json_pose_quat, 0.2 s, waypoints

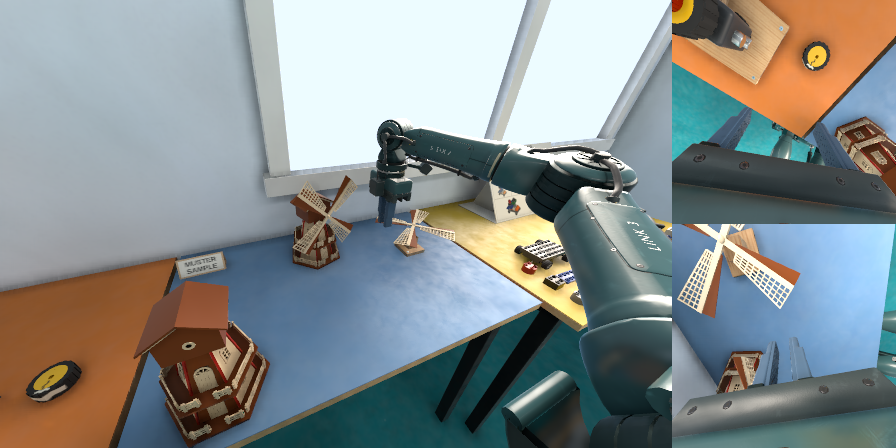R 536 -347 169, 0 0 -100, -100 2 0, 16. L 385 360 171, 0 -1 -100, 35 -94 1, 87. Base. Camera 113 -35 451, 80 -33 -50, -38 -92 0
{"right": {"position": [0.536, -0.347, 0.169], "rotation": [0.001, 0.700, -0.714, 0.000], "gripper": 0.016}, "left": {"position": [0.385, 0.360, 0.171], "rotation": [0.004, 0.984, 0.179, -0.002], "gripper": 0.087}, "base": [0.000, 0.000, 0.000]}

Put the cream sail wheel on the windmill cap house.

{"right": {"position": [0.555, -0.399, 0.159]}}
